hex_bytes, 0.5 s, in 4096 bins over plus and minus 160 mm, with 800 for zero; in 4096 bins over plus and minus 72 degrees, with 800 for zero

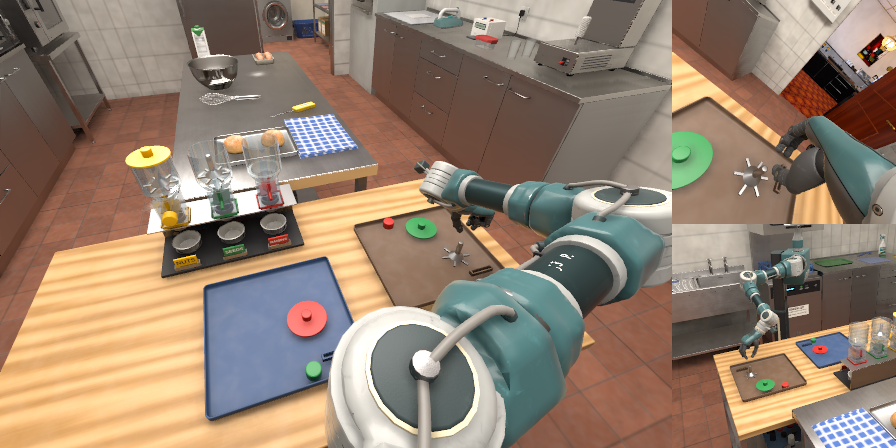R 333 551 598, 14 99 5, 92 -15 37, 18, tips 16 31 123, 23 64 125, 6 65 125, -10 40 65, -21 39 58. Base. Head -71 42. Camera 673, 0 67 74, 100 0 0

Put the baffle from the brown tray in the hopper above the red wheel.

7A98698C37FC7FD857C378008008008008008008008008008017FE80E800800800800800800800800
